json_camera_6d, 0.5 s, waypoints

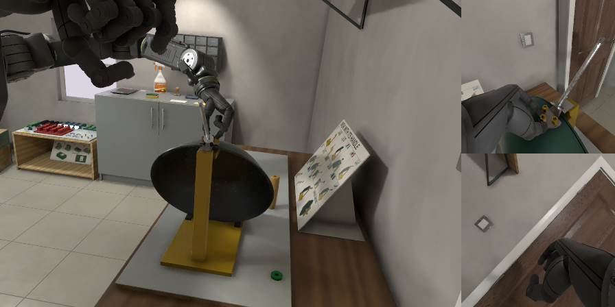R -63 -65 258, 57 80 18, 81 -51 -30, 11, tips 14 23 91, 14 56 92, 5 36 62, -8 34 55, -17 33 50. L -41 -42 791, -25 95 -18, -94 -19 30, 4, tips 11 -27 104, 14 -50 105, 5 -38 53, -8 -34 48, -18 -34 44. Base. Camera 538, 8 -94 -33
{"right": {"position": [-0.063, -0.065, 0.258], "rotation": [0.147, -0.314, 0.938, 0.810, -0.506, -0.297], "gripper": 0.011, "thumb": [0.014, 0.023, 0.091], "index": [0.014, 0.056, 0.092], "middle": [0.005, 0.036, 0.062], "ring": [-0.008, 0.034, 0.055], "little": [-0.017, 0.033, 0.050]}, "left": {"position": [-0.041, -0.042, 0.791], "rotation": [-0.246, -0.244, -0.938, -0.936, -0.193, 0.296], "gripper": 0.004, "thumb": [0.011, -0.027, 0.104], "index": [0.014, -0.050, 0.105], "middle": [0.005, -0.038, 0.053], "ring": [-0.008, -0.034, 0.048], "little": [-0.018, -0.034, 0.044]}, "base": [0.000, 0.000, 0.000]}

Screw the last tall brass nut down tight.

{"right": {"position": [-0.063, -0.065, 0.257], "rotation": [0.148, -0.315, 0.938, 0.809, -0.507, -0.298], "gripper": 0.011, "thumb": [0.014, 0.023, 0.091], "index": [0.015, 0.055, 0.092], "middle": [0.005, 0.036, 0.062], "ring": [-0.008, 0.034, 0.055], "little": [-0.018, 0.033, 0.050]}, "left": {"position": [-0.044, -0.044, 0.789], "rotation": [0.247, -0.211, -0.946, -0.967, 0.003, -0.253], "gripper": 0.005, "thumb": [0.012, -0.027, 0.104], "index": [0.014, -0.052, 0.105], "middle": [0.005, -0.038, 0.055], "ring": [-0.008, -0.034, 0.049], "little": [-0.018, -0.034, 0.045]}, "base": [0.000, 0.000, 0.000]}
